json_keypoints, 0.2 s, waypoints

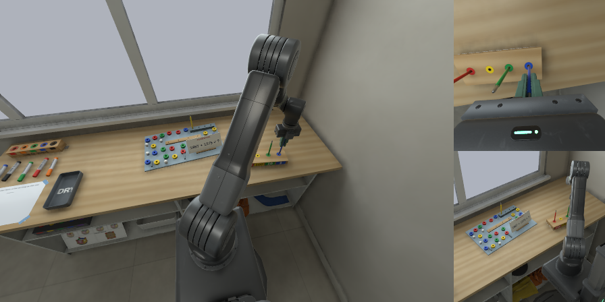R 450 -426 116, 0 0 -100, -12 -99 0, 7. Base. Head -11 49. Camera -92 -18 764, 64 -13 -75, -20 -98 0
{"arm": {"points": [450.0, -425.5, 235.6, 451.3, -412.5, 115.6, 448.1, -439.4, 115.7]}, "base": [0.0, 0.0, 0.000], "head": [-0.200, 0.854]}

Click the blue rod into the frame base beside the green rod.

{"arm": {"points": [449.9, -425.4, 233.1, 450.8, -415.9, 113.1, 448.4, -435.9, 113.2]}, "base": [0.1, -0.2, -0.001]}
